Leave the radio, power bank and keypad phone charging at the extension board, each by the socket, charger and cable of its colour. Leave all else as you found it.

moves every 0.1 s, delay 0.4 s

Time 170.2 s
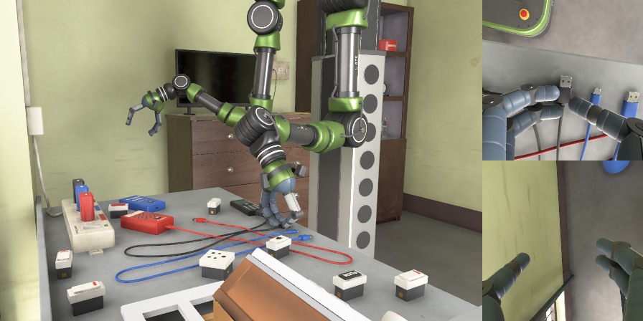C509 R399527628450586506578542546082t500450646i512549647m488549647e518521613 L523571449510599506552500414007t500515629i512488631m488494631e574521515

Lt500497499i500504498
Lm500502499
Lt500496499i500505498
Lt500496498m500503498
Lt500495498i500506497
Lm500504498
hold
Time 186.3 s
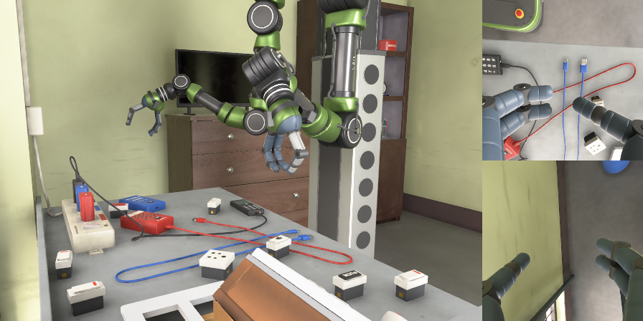C509 R399527628450586506578542546082t500450646i512549647m488549647e518521613 L524539441507600501543497410021t500520630i512481630m488481630e569522511

hold
hold
hold
L500500501
hold
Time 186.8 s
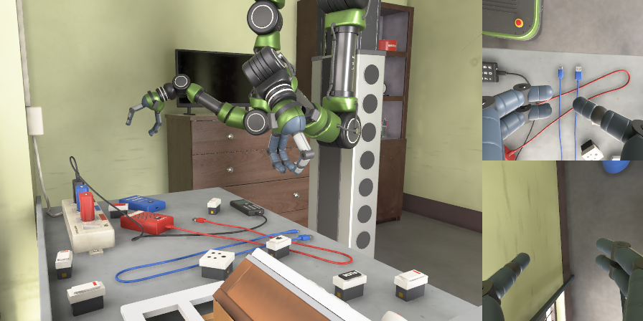C509 R400527628450586506578542546082t500450646i512549647m488549647e518521613 L526539441511599502543497410021t500520630i512481630m488481630e568522510

hold
hold
R501499500 L501499500
R501495500e500495500 L501495500e499495499
R501487500e500487500 L501487500e499487499
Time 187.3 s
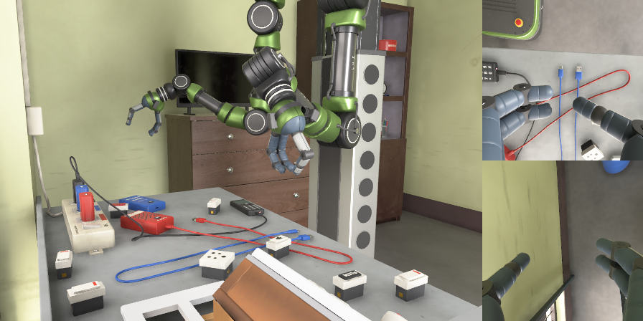C509 R400527628450586506578542546082t500450646i512549647m488549647e518521613 L526539441511599502543497410021t500520630i512481630m488481630e568522510

R501477500e499479500 L501478500e499479499
R501469500e498475501 L501470500e498475498
R501468501e497474501 L501468500e498474498
R501470501e498474501 L501470500e498474498
R501473501e499474500 L501474500e499474499
